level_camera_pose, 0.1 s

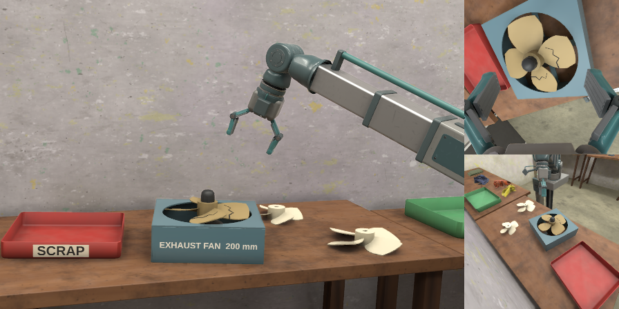R 52 267 1707, -33 92 20, 90 37 -23, 96. Base. Camera 524, 1 17 99, 100 -4 0
R513567677467592520590537477096 B500500500

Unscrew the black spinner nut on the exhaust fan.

R511568665462589523583544466096
